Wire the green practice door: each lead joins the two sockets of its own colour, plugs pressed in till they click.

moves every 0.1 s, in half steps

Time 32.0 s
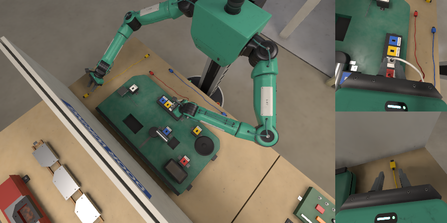C571 R357771391437559449437500578042e447707489 L515751348458581541570500572021e621690288

L503506503
L503514503501500499500
L501526504
L503532506501498499500
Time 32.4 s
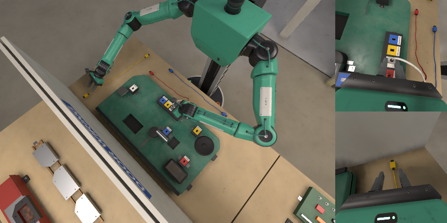C571 R357771391437559449437500578042e447707489 L514755348459581541570499572021e620692288

L503532506
L503526503
L504522501
L504518501
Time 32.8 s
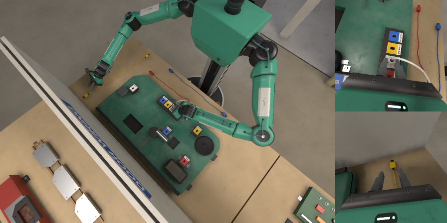C571 R357771391437559449437500578042e447707489 L515761349459581541569498572021e620695289

L501512501
R503498500 L501512501e492500500
hold
hold
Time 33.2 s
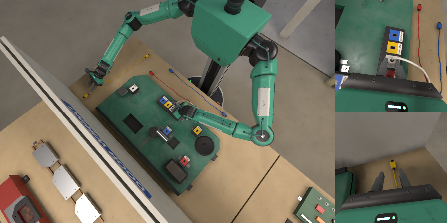C571 R358771391437559449437500578042e447707488 L515762349459581541569499572021e620695289

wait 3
L501512501500500497500
L501518501
L501526501497500497500
L501532501496500496500
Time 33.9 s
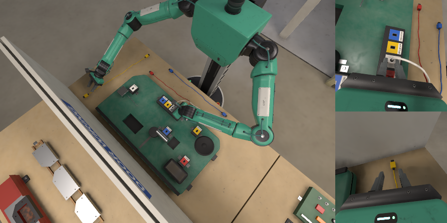C571 R358770391437559449437500578042e447707488 L515763349459582541569498572021e619695289

L501528501
hold
L501522501
L501514501499500496500
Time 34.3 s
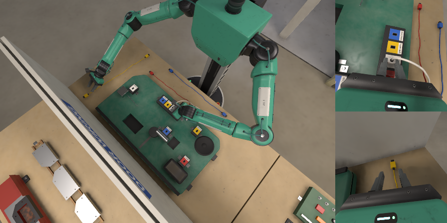C571 R358770391437559449437500578042e447707488 L515763349459581541569499572021e619696290

L501504501500500497500
L501496501501500499500
L501494501
hold
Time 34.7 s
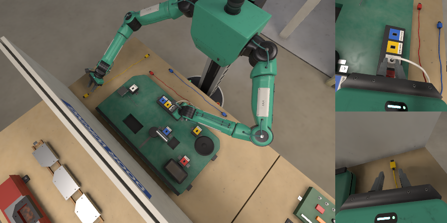C571 R357771391437559449437500578042e446707489 L515763349460582542570498572021e619696289

hold
hold
R496500496500500500492
R486504489 L501494501501500501521
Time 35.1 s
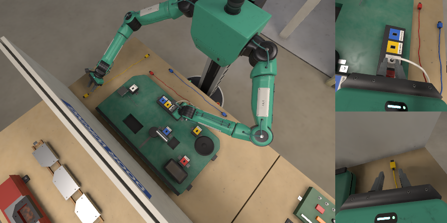C571 R357771391437559449437500578036e446707488 L515763349460582541570498572021e619696289

R473508479
R463512474e492492426 L503498500
R462518473e493492417 L504500499
R465522476e499496414 L507496496
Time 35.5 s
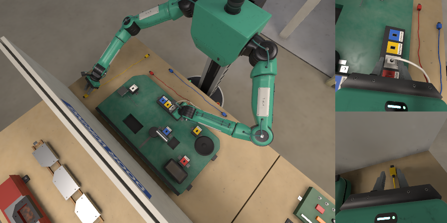C571 R349774386437559449437500578034e445706475 L515763349460581542570498572042e619695289

R477528483e506504424 L514482492
R489528491e509508438 L521464485
R499522499 L530442476
R503512500 L537426466
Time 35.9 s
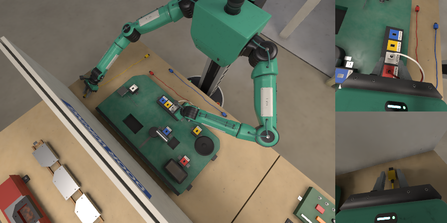C571 R345781383437559449437500578034e446707463 L518756345459581542569498572042e625691288

R506504500 L545420461
R504498501500502503466 L551422455e561452496
L550436454
R507496501500500500500 L547452456
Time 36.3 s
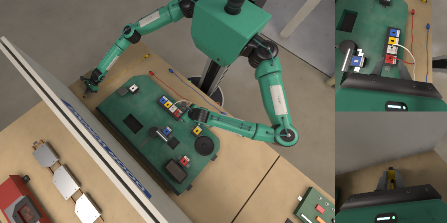C571 R345782383436558449438499578021e446707461 L528740335459581542569498572042e639682287

R507498501 L538472468
L526484480
L513494490
hold
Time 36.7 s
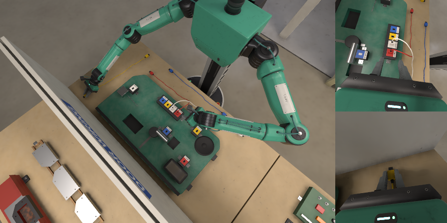C571 R345782383437559449437500578021e446707461 L534735330459581542570498572042e646679288

hold
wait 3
L500500503
L499500504
hold
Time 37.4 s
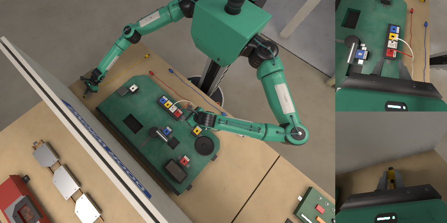C571 R345782383437559449437500578021e446707461 L533736330459581542570498572042e646680288

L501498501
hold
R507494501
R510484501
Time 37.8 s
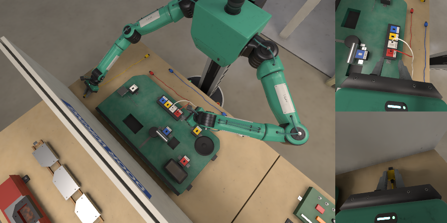C571 R345782383437559449437500578021e446707462 L533736330460581542570498572042e646680288

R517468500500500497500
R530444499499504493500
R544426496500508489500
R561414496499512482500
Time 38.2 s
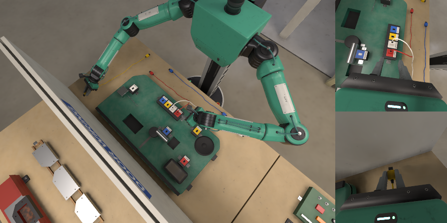C571 R352769382439563452441504580022e444703473 L533736330459581542570498572042e646680288

R578414490499516476500e486458551
R593422486499520470500
R603432485499524465500
R610440484499524462500
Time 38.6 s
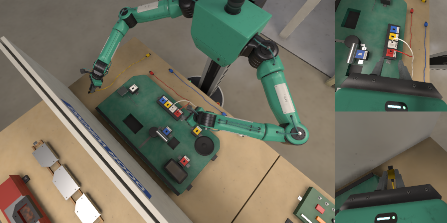C571 R371753379447574460457517588021e441695483 L533736330460581542570498572042e646679288

R616446484500524460500
R622454484500524460500
R623460482500524460500e494484486
R626464482500524460500
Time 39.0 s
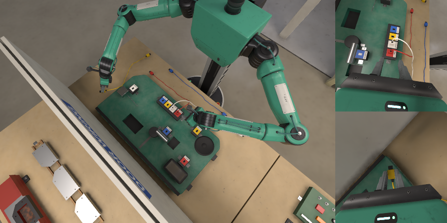C571 R396744375463587467479527594021e440692484 L533736330460581542570498572042e646679288

R629468482499526459500
R630474481499526459500
R630478481500524460500
R632480479500524460500
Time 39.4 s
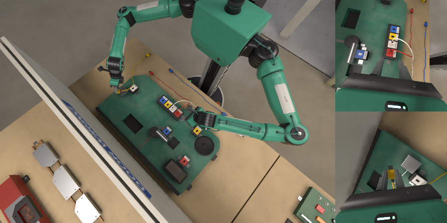C571 R423738371482594471505531595021e440692480 L533736330460581542570498572042e646679288

R632482479499524459500e502510470
R634488479499524459500e503514469
R636490481499526459500e506520469
R636494481499526459500
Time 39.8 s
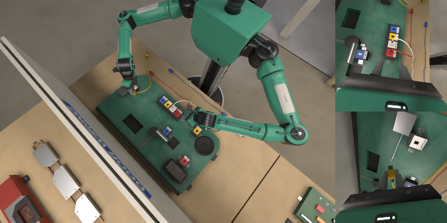C571 R451735366504595470532527591021e441695475 L533736330459581542570498572042e646679288

R633498481499526459500
R632504482499526459500
R627508484499526459500
R623516485497524460500
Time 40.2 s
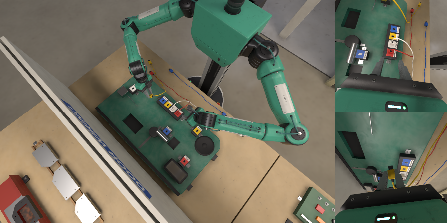C571 R478737362526591466555515582021e444703470 L533736330459581542570498572042e646679288

R617522485497524463500
R605534486499522467500
R588542489499518473500
R566544493499512482500
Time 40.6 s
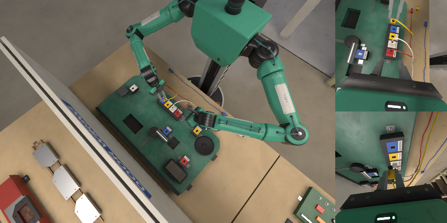C571 R499745358539583460569502573021e449714468 L533736330459581542570498572042e646679288

R547542496499506487500e517530497
R527534499
R513522501
R504510501
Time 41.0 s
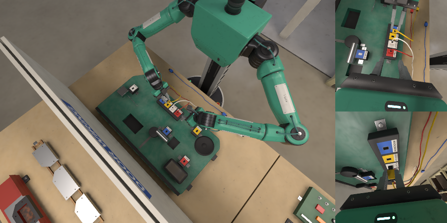C571 R504751357542581459570500572021e452719467 L533736330459581542570498572042e646680288

R501502501
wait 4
R499498504
hold
hold
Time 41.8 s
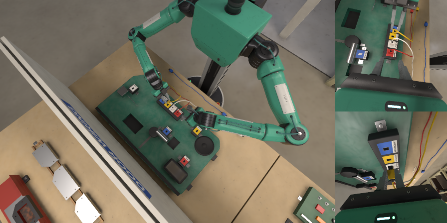C571 R504752358542581459570500572021e452719468 L533736330459581542570498572042e646680288

hold
R496494504500498503500
R490488504501494507500
R479484504503486514500
